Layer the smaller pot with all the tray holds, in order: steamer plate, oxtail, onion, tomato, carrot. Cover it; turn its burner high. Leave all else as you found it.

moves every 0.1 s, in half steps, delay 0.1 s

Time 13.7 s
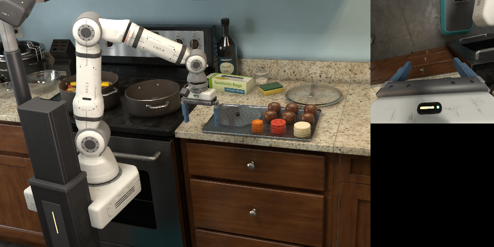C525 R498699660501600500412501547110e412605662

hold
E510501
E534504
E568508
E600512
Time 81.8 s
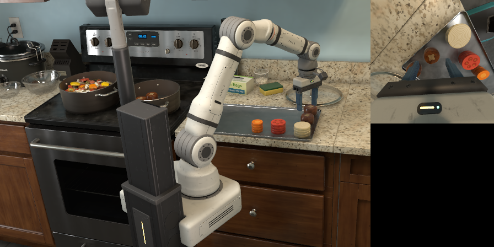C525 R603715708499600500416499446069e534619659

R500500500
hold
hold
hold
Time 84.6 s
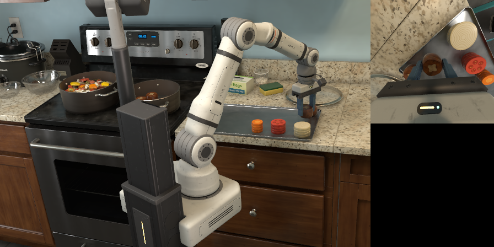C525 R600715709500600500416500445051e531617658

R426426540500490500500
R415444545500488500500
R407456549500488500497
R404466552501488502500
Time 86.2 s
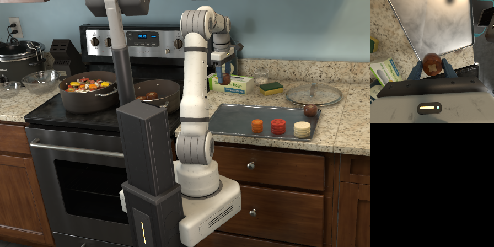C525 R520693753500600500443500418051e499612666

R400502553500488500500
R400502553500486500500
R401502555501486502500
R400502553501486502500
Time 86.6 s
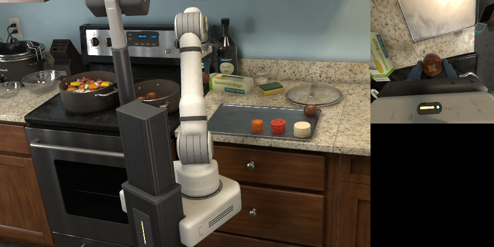C525 R501694763501600500450500414051e494614673

R400504553501488502500
R400506553500488500500
R401508555500486500500
R401512555502486501500
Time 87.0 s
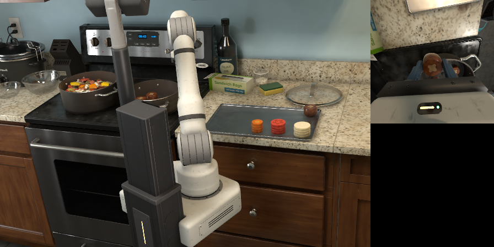C525 R480694774500600500458500409051e486621683

R405514549502488501500
R425520538501490502500
R447522528500492500500
R475514515
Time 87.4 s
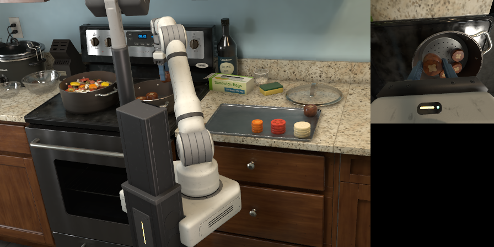C525 R461698784500600500467500406051e478630694

R491504504
hold
R502500499501500502500
hold
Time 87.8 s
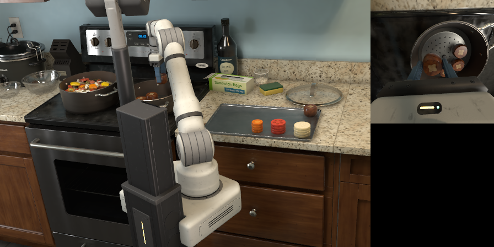C525 R457700786500600500468500405051e476632696

hold
R500518500
R500542500
R500566500
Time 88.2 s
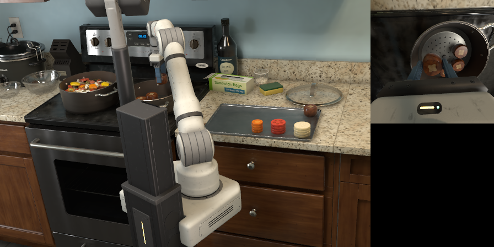C525 R457701786500600500468500405051e476632696

R501576498
R501572498
R500560500
R500544500
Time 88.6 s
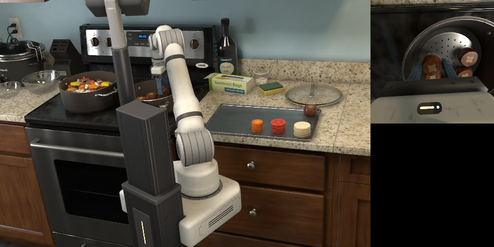C525 R457716786500600500468500405051e476634698

R499532498500500500512
R499514498
hold
R500500500
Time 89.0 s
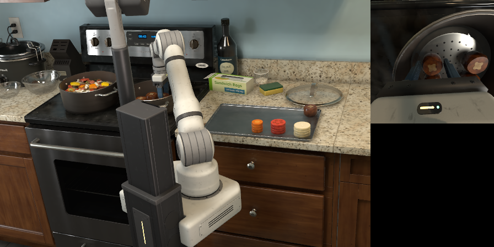C525 R457723786500600500468500405063e475636700

hold
hold
R500472500
R502440499
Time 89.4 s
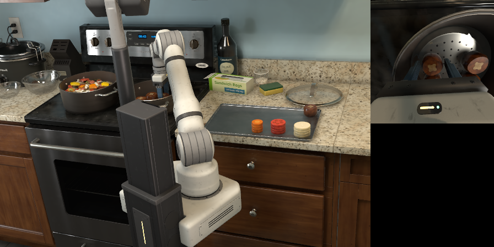C525 R457723786500600500468500405063e475636699

R508414498500502500500
R521408493500506500500
R551428481500514500500
R581452469500520500500
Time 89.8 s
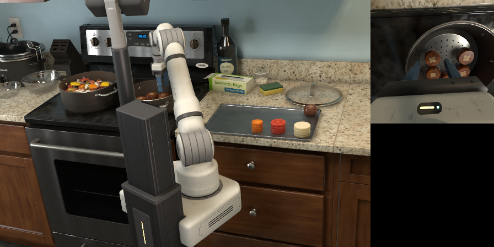C525 R461706785500600501465500406063e479630694

R598472464500524500500
R602482463499524498503
R601488461499526498500
R601490461500526500500
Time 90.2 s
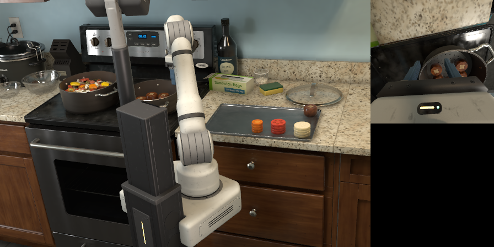C525 R479700778500600501452500412063e486624688

R601492461498526501500
R601494461498526501500
R601496461499526498500
R603496461499524498500
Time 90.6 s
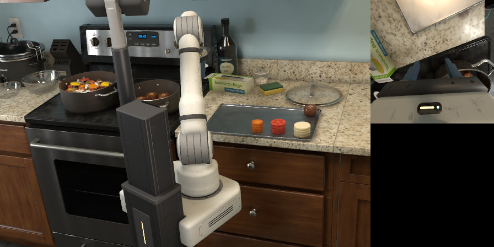C525 R500699770499600500435500424066e494619680

R601498461499524498500
R601498461500526500500
R601498461500526500500
R603498461499526498500
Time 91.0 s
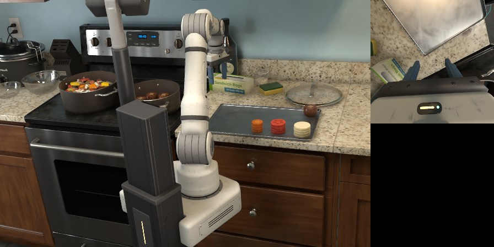C525 R525698761499600501421500439066e503616673

R601500461499526498500
R601500461499526498500
R601500461500526500500
R602502463500526500503
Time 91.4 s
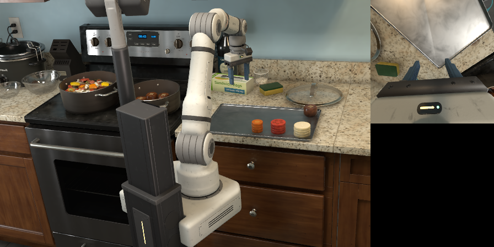C525 R547698752500600501411500455066e511616670

R602504463499524498500
R601506461499524498500
R601506461500526500500
R601508461500526500500
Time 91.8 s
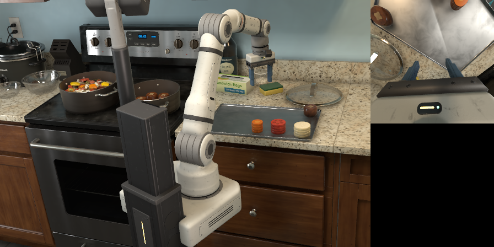C525 R566699745500600501405500470069e517617669

R601512461498526499500
R601516461498526499500
R602520463499524498500
R598526464500524500500
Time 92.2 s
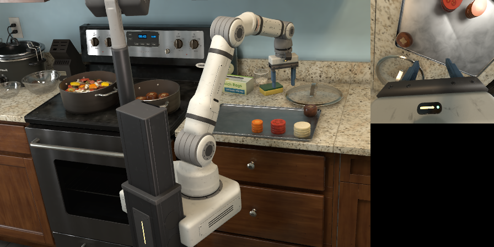C525 R588702737500600500401500489069e528621670

R592538464500524500500
R583552468499522498500
R555556480499514498500
R524550490
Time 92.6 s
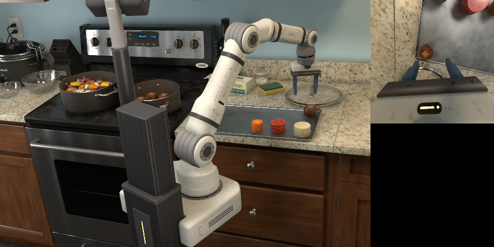C525 R608710729500600500400500507069e540628671

R505528497501502498500
hold
hold
hold
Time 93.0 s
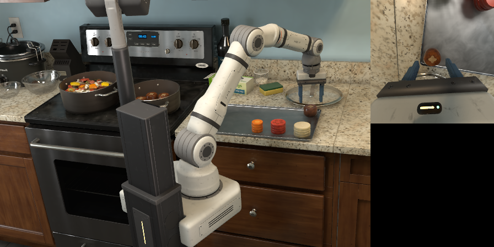C525 R611717728500600500400500510069e543630671

hold
R500500500
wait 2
R500516500
R499532498499500502500
R500540500
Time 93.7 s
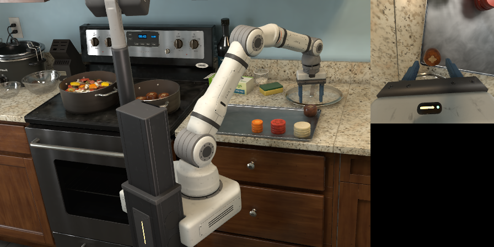C525 R611719728500600500400500510069e543631672

R500538500
R498536499
R498530499
R500516500
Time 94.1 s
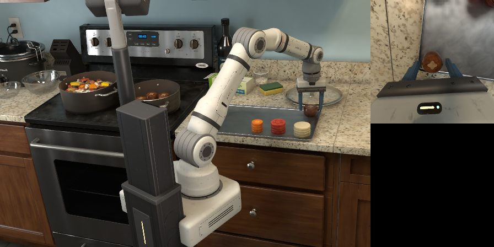C525 R611727728499600500400499510069e545633673

R500504500
hold
R500500500500500500481
hold
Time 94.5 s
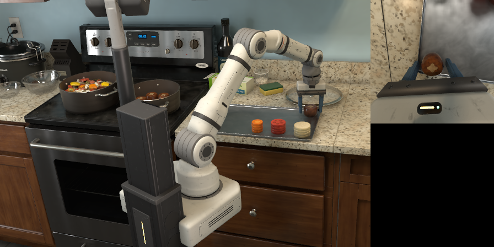C525 R611728728499600500400499510069e545634674

hold
hold
hold
hold
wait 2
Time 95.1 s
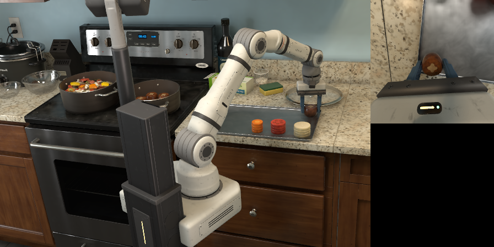C525 R611728728499600500400500510053e545634674

R498472501
R496442501
R483414505
R463406510
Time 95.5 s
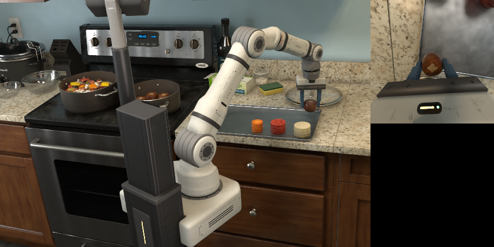C525 R610720728500600500400500510053e544632673

R442412517
R427426521500500500500
R413442525
R406452527
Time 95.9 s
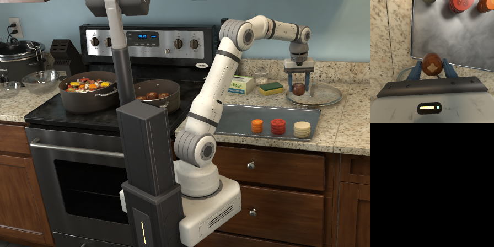C525 R597703732500600500400500510053e534624669

R400464528
R398472529
R398478529
R396482529
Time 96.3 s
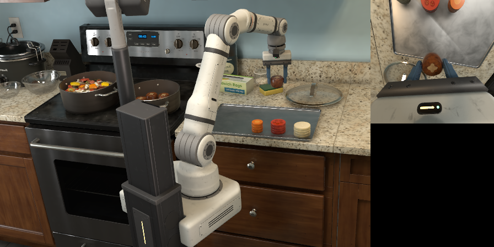C525 R573696739500600500400500510053e519616666

R396486529
R396490529
R396494529
R394496530
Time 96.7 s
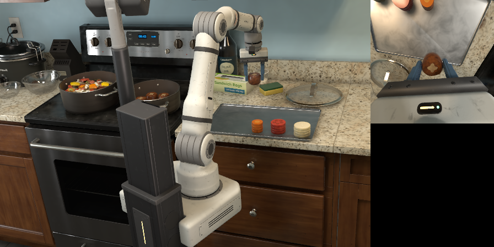C525 R551694745500600500400500510053e510613665

R394498530
R396498529500500500500
R396500529
R396500529
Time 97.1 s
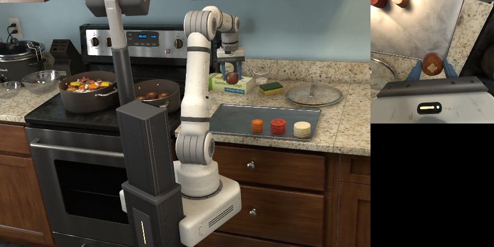C525 R528694752500600500400500510053e502612666

R396500529
R396500529
R394500530
R394500530
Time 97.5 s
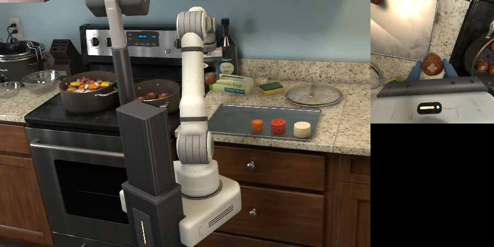C525 R506694758500600500400500510053e495613669

R396502529
R396504529
R396506531
R396508531
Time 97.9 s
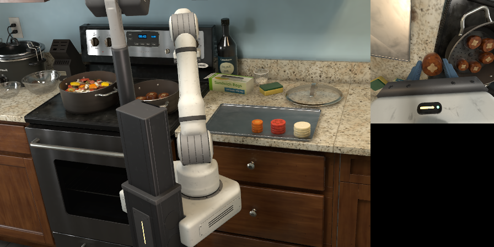C525 R483695764500600500400500510053e488615674

R396510529
R402514528500500500500
R421520523
R448522516
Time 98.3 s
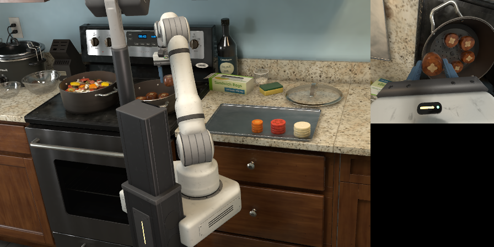C525 R465697770500600500400500510053e482619680

R475514507
hold
hold
hold
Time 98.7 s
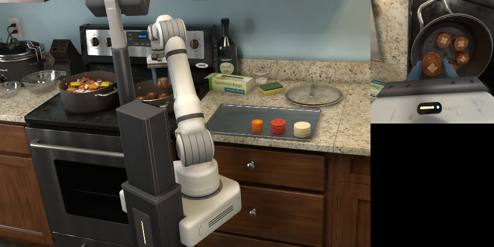C525 R460700771500600500400500510053e479621683

hold
R500518500
R500542500
R500566500
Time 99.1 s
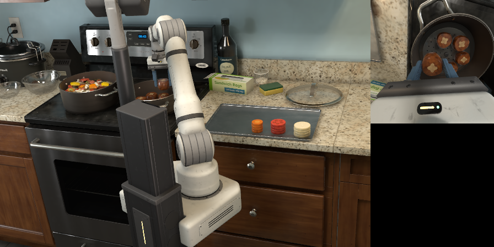C525 R460702771500600500400500510053e479621683

R501578498
R501574498
R500560500
R500544500
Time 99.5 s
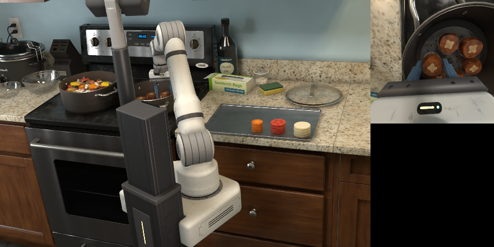C525 R460719771500600500400500510053e478625688

R499530498500500500510
R499516498
R500504500
hold
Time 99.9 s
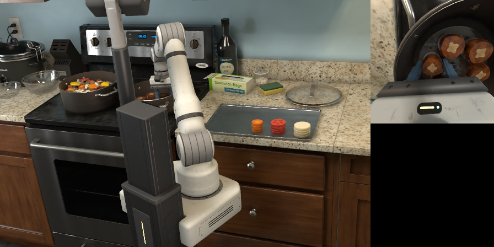C525 R460724771500600500400500510057e477626689

hold
hold
hold
hold
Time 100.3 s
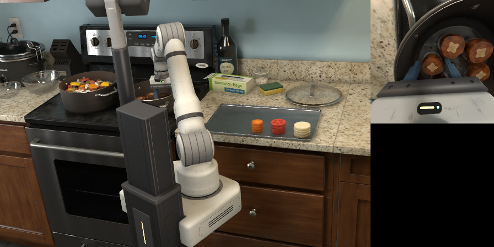C525 R460723771500600500400500510063e477626689

R500470500
R502438499
R509412494
R521408486
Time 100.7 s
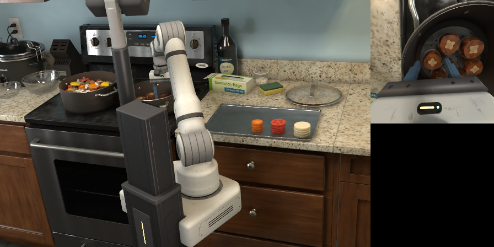C525 R460715771500600500400500510063e478624687

R550428468
R578454451
R592474441
R594482440500500500503
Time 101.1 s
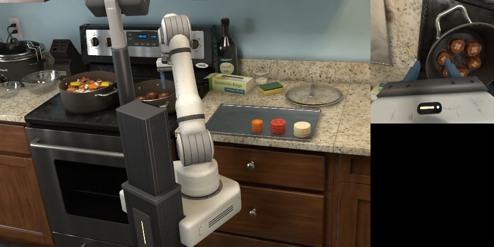C525 R472701763500600500400500510063e483617677

R594488440
R596490440
R596494440
R594496440
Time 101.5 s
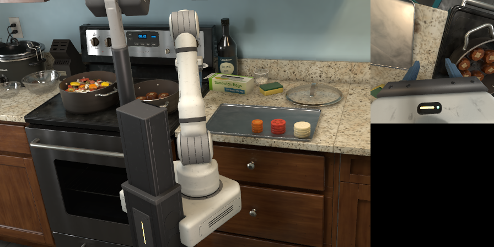C525 R493699750499600500400499510066e491611664

R594496438
R596496440
R596498440500500500503
R596500440
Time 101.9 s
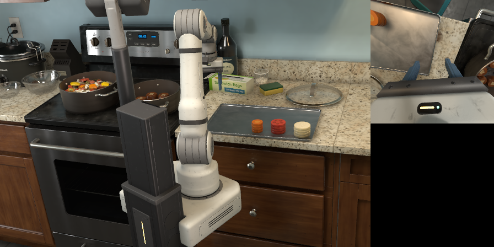C525 R515698736499600501400499510067e496607651

R596500440
R596500440
R596500440
R596500440
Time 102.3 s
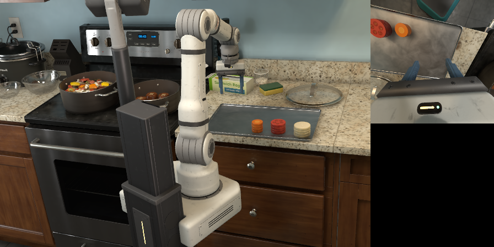C525 R533698724499600501400499510069e498606646

R596502440
R596504442498500499503
R596506442
R598508441499500498500
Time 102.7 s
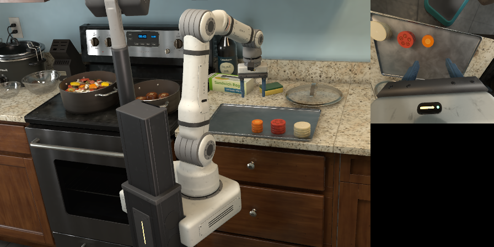C525 R553699711499600500400499510070e502606643

R598510439
R596514440
R595520442
R595526442
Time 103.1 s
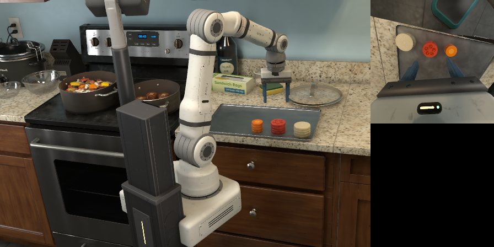C525 R576702697499600500400499510072e510607644

R591538445
R580550450
R555556467
R529552484
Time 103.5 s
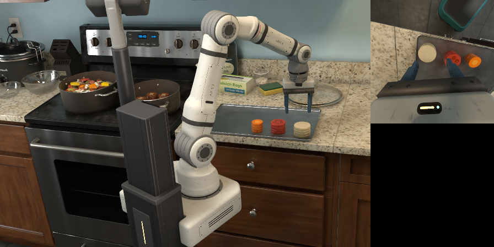C525 R591710687499600500400499510072e519609645

R509534496
hold
hold
hold
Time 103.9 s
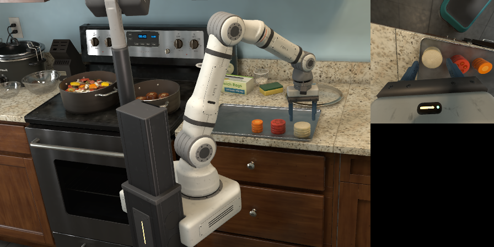C525 R593716686500600500400500510072e524611647

hold
R500516500
R501530498
R501536498
R500528500
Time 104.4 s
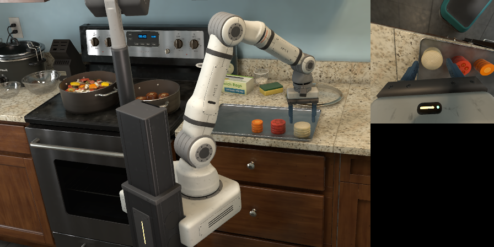C525 R594720686500600500400500510072e526612648

R498516501502500499500
hold
hold
R500500500500500500486
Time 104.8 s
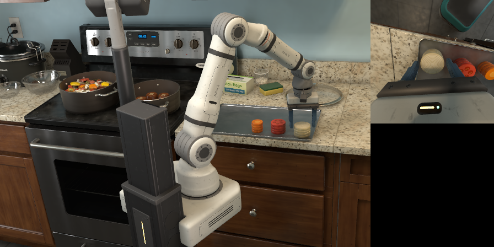C525 R594723686500600500400500510072e527613648

R500500500
hold
hold
hold
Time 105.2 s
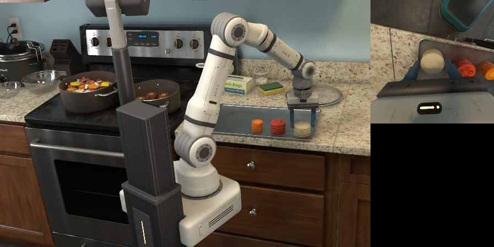C525 R594723686500600500400500510060e527613648

hold
hold
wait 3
R498472501500500500497
R493442504500500500496
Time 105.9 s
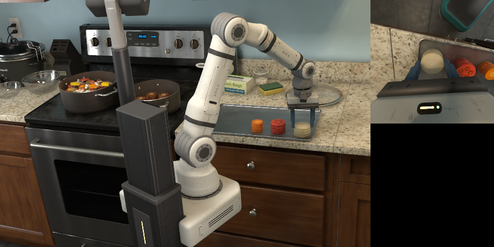C525 R594722686500600500400500510059e526612648

R472424518500500500508
R448422530
R431434543500498500508
R418450548
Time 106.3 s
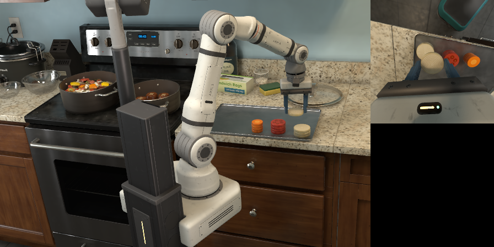C525 R584706692501600500400501509058e514608644

R410464552
R409472555
R407478555
R407482555
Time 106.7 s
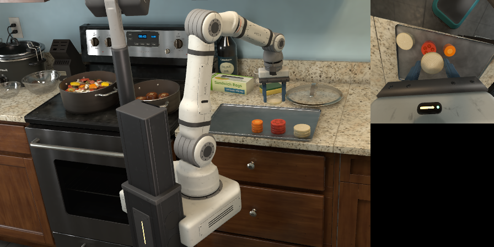C525 R565699703501600500400501509058e504606642

R405486556
R405490556501500502500
R405492556
R405494558
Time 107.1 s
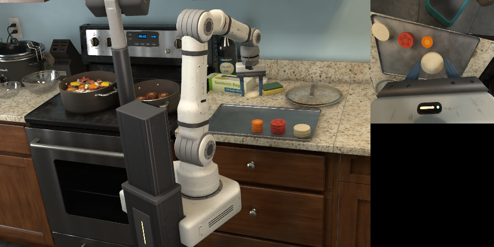C525 R544697715501600500400501509058e499605641

R405496558
R405498558
R405498558
R404500558
